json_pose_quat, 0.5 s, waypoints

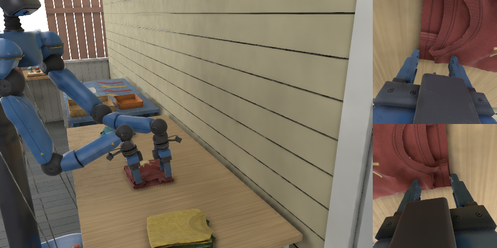R 509 -106 46, 14 10 -99, 36 -93 -4, 62. L 638 -55 47, 9 6 -99, -36 93 3, 62. Base. Camera 744 -1442 753, 0 95 -33, 100 -1 -3
{"right": {"position": [0.509, -0.106, 0.046], "rotation": [0.036, -0.979, -0.183, -0.078], "gripper": 0.062}, "left": {"position": [0.638, -0.055, 0.047], "rotation": [0.048, -0.184, 0.981, 0.023], "gripper": 0.062}, "base": [0.000, 0.000, 0.000]}

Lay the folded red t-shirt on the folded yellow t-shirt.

{"right": {"position": [0.505, -0.097, 0.031], "rotation": [0.044, -0.979, -0.187, -0.070]}, "left": {"position": [0.635, -0.048, 0.032], "rotation": [0.033, -0.186, 0.981, 0.038]}}
